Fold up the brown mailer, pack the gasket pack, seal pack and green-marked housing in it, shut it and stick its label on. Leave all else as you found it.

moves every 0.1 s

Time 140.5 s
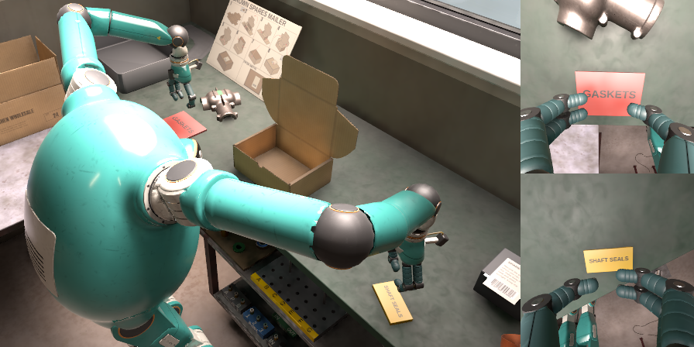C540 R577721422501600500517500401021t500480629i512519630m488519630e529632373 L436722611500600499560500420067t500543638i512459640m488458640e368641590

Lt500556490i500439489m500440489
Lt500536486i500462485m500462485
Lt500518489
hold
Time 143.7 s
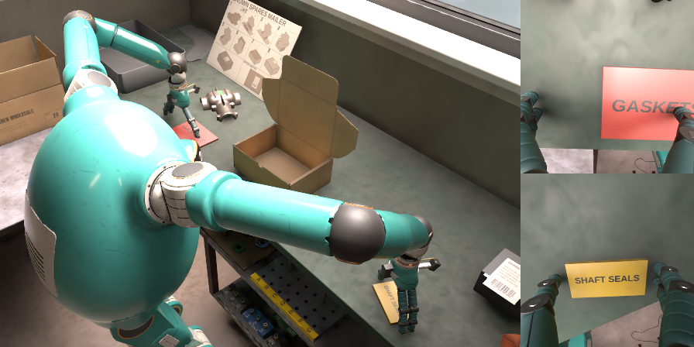C540 R578741421501600499520499402126t500426645i512573647m488573647e535637380 L434742606500600499562499421126t500595631i512405633m488406634e370647592

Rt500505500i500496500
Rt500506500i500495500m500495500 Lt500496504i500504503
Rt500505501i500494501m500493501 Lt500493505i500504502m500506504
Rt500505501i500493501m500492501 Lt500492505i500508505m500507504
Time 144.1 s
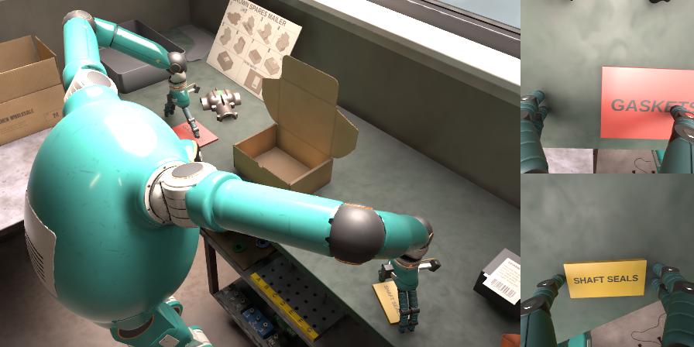C540 R578741420501600499520499402122t500430645i512570646m488569646e535637380 L434742606500600499561499421126t500593634i512411637m488413638e370646591

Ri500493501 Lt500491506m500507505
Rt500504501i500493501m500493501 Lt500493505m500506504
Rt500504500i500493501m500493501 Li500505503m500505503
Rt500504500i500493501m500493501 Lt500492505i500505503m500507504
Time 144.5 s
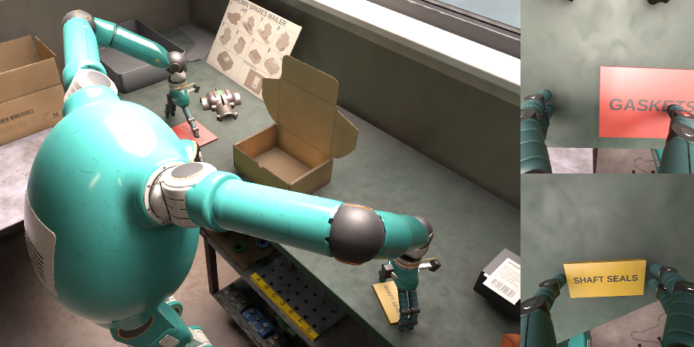C540 R578741420501600499520499402115t500433645i512566646m488565646e535637380 L434742606501600498562498421126t500590636i512417642m488417642e370646591

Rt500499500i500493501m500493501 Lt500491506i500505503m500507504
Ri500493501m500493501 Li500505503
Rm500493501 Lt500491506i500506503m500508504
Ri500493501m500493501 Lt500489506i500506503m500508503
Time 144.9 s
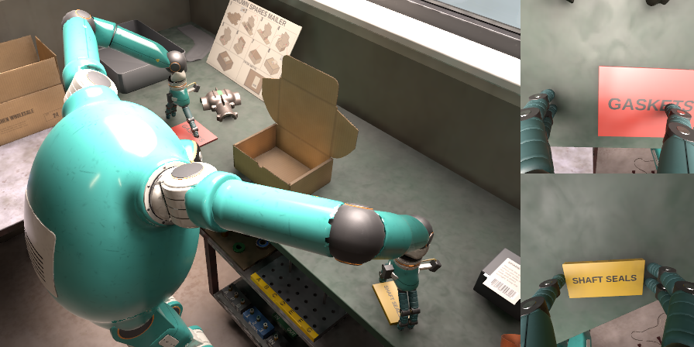C540 R578741420501600499520499402114t500432645i512563646m488563646e535637380 L434741606501600498561498421126t500588639i512421644m488421644e370646591

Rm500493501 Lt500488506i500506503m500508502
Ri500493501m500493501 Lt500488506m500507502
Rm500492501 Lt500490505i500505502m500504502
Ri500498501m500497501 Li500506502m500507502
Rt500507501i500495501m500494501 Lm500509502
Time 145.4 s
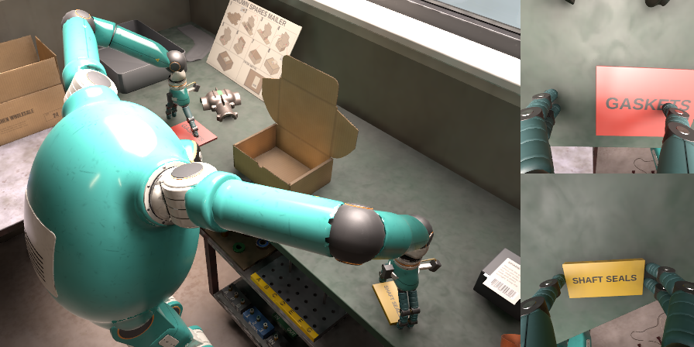C540 R578741420501600499520499402112t500432645i512562646m488560646e535637380 L434741606501600498561498421126t500585640i512423645m488425645e370646591

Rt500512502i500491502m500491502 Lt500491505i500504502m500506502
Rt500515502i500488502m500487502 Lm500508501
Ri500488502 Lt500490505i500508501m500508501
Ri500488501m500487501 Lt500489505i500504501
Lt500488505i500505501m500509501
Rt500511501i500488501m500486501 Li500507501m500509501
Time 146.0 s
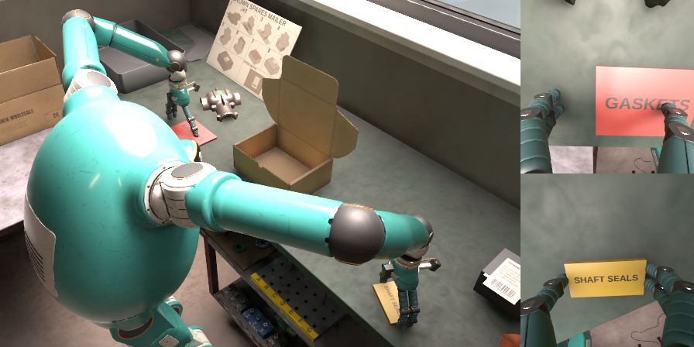C540 R578741420501600499520499402105t500437646i512560646m488559646e535637380 L434741606501600499561498421126t500584641i512427646m488431645e370646591

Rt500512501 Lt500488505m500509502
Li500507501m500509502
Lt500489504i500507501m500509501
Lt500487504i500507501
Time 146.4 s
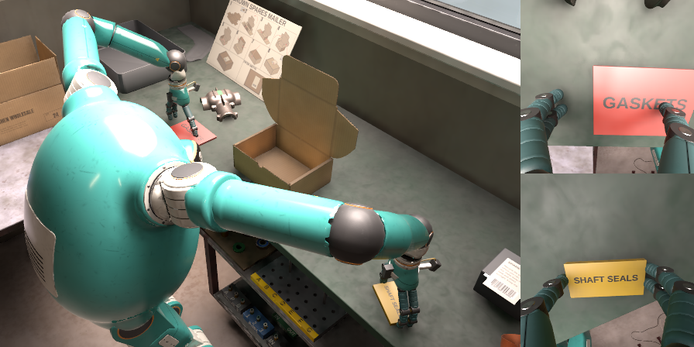C540 R578741420501600499520499402105t500437645i512559646m488559646e535637380 L434740606501600499561498421126t500582641i512432646m488435645e370646591

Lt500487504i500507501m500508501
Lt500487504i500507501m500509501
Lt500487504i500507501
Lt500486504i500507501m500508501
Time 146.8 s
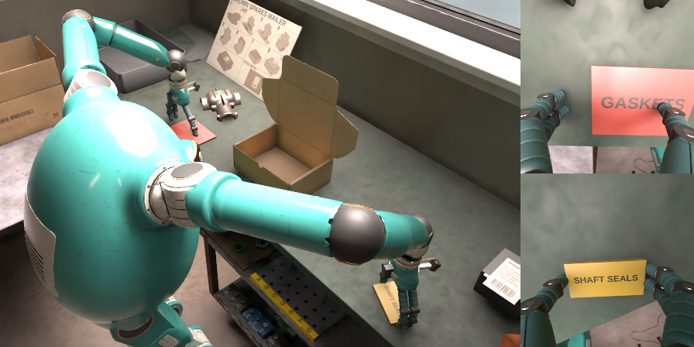C540 R578741420501600499520499402105t500437645i512559646m488559646e535637380 L434740606501600499561498421124t500579642i512435646m488441645e370646591

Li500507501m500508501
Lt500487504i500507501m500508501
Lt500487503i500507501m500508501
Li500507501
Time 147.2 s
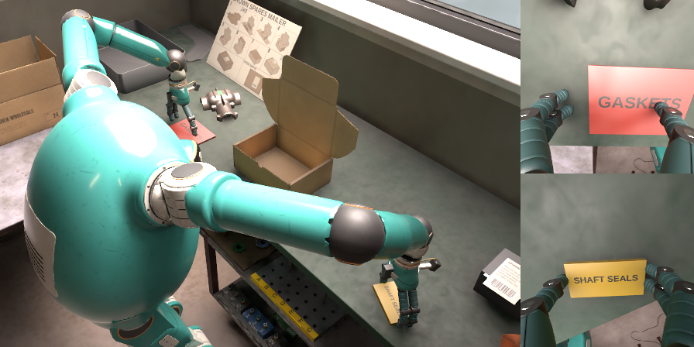C540 R578741420501600499520499402105t500437645i512559646m488559646e535637380 L434740606501600498561498421115t500575642i512440646m488445646e370646591

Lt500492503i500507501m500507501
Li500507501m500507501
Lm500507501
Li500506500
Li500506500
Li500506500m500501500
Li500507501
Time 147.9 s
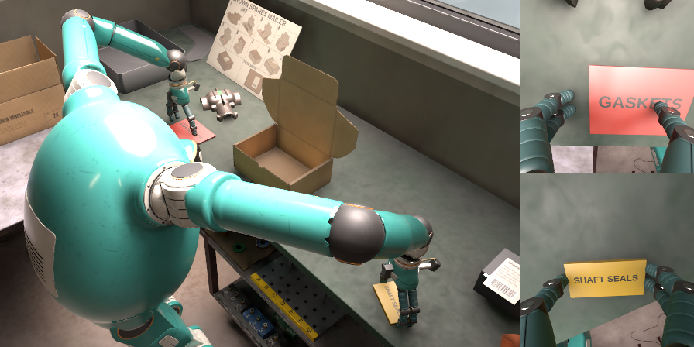C540 R578741420501600499520499402105t500437645i512559646m488559646e535637380 L434740606501600499562498421111t500575643i512447646m488447646e370646591

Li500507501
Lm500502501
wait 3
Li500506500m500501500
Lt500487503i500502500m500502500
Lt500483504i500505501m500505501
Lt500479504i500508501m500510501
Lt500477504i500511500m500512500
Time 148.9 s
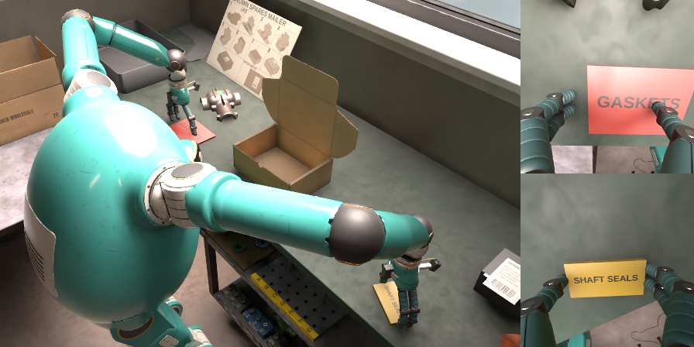C540 R578741420501600499520499402105t500437645i512559646m488559646e535637380 L434740606502600498561498421105t500571643i512450646m488448647e370646591

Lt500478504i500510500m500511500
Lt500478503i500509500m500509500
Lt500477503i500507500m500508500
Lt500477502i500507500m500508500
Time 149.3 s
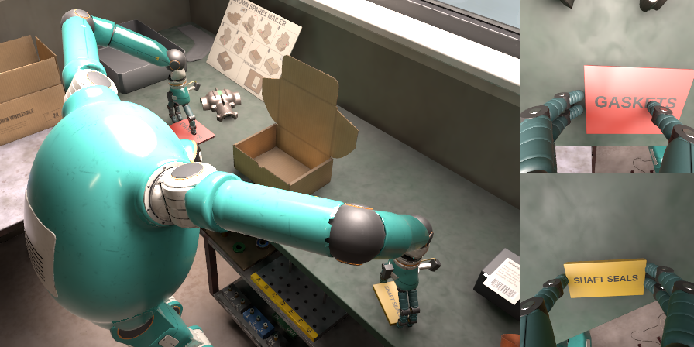C540 R578741420501600499520499402105t500437645i512559646m488559646e535637380 L435740605503600497561496421087t500564644i512460646m488459646e369646591

Lt500477501i500507499m500508499
L496505502t500482502i500503500m500502500
L496494501t500502502i500481501m500480501
L499487499t500528494i500459495m500459495
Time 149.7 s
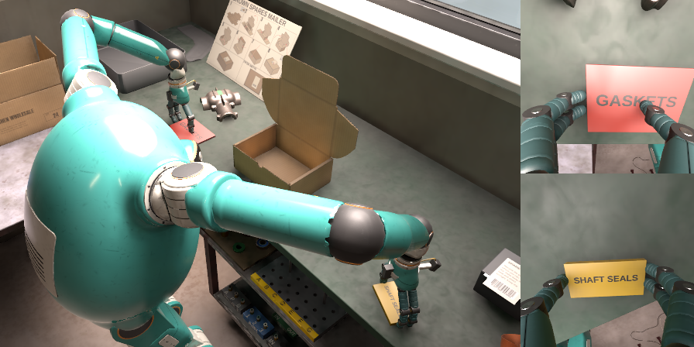C540 R578741420501600499520499402105t500437645i512559646m488559646e535637380 L434739606502600497561496421076t500555645i512462646m488462646e369645591

L505488494t500541487i500451489m500452489
L509494490t500531486i500462486m500462486
L510499489i500478490m500478490
L509500489
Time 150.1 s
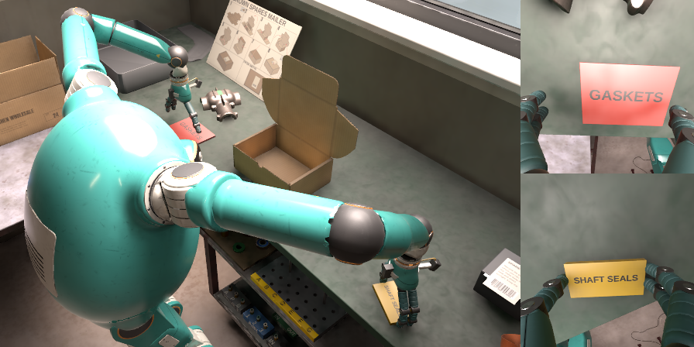C540 R578741420501600499520499402105t500437645i512559646m488559646e535637380 L437735602500600499562499421126t500594633i512410636m488409636e370644591

L509500489t500501500i500496498
L509500489t500501499
L509500489t500500499
L508499492
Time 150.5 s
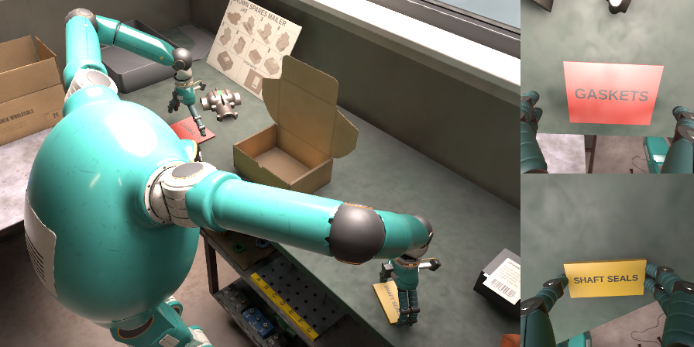C540 R578741420501600499520499402105t500437645i512559646m488559646e535637380 L440735598500600499562499421126t500595632i512406634m488406634e372645592

L505500496
hold
hold
hold
hold
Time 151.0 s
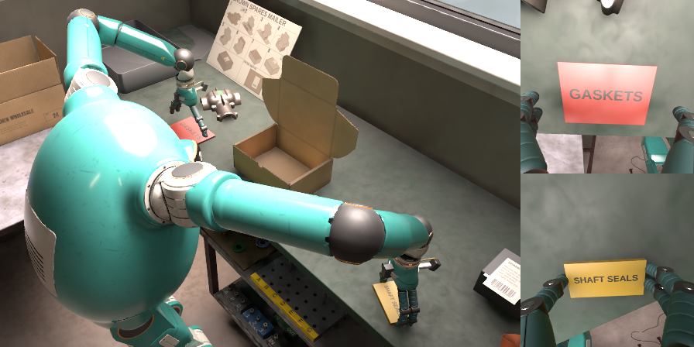C540 R578741420501600499520499402105t500437645i512559646m488559646e535637380 L442735597500600499562499421126t500595632i512406634m488406634e373646592

L500510500e505501501
L500519500
L500519500
L499516499
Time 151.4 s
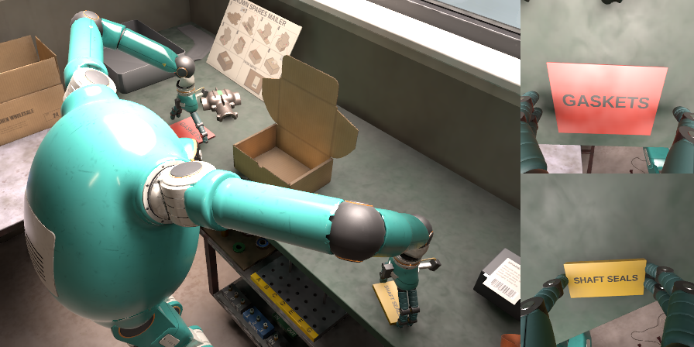C540 R578741420501600499520499402105t500437645i512559646m488559646e535637380 L441741596500600499561499421126t500595632i512406634m488406634e375647593

L500507500
hold
L501500500
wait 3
Lt500496504i500505503m500504503
hold
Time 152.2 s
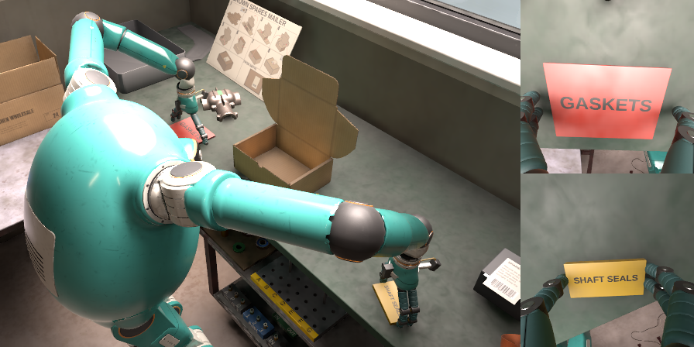C540 R578741420501600499520499402105t500437645i512559646m488559646e535637380 L441742597500600499562499421126t500593633i512408635m488408635e376648593

Lt500496504m500504502
Lt500494504i500506504m500503501
Lt500493505m500507505
Lt500493504i500505503m500505503
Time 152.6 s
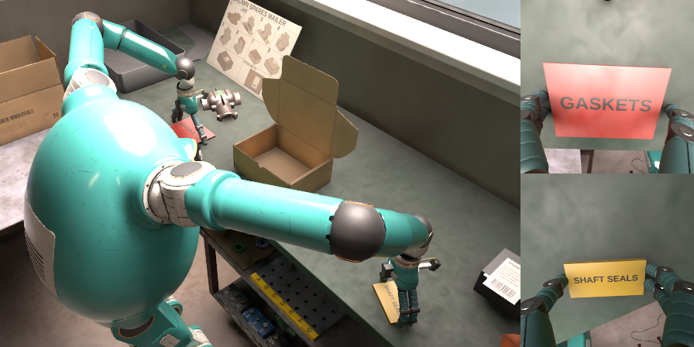C540 R578741420501600499520499402105t500437645i512559646m488559646e535637380 L441742596500600499562499421126t500586639i512414639m488413639e376648593

Lt500495503i500504503m500504503
Lt500495503i500504503m500505503
Lt500497502
Lt500497502i500505503m500504503
Lt500496502i500506503m500505503
Li500506503m500501500
